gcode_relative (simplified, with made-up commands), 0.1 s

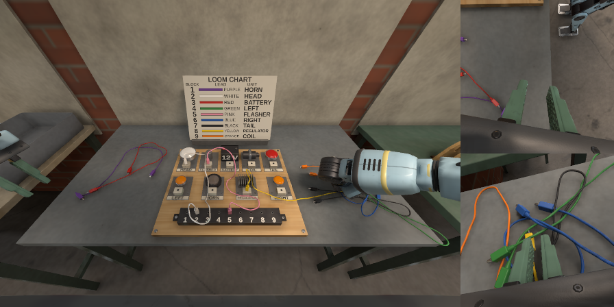R 508 -496 25, 3 -79 -61, -100 -3 0, 12. L 389 469 233, -7 -29 -95, -96 26 -1, 28. Base. Head 0 45. Camera 182 0 544, 71 0 -70, 0 -100 0

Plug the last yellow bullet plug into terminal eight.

T1 G91 G1 X-0.1 Y-4.8 Z0.0 A0.0 B0.0 C0.0 S27.8
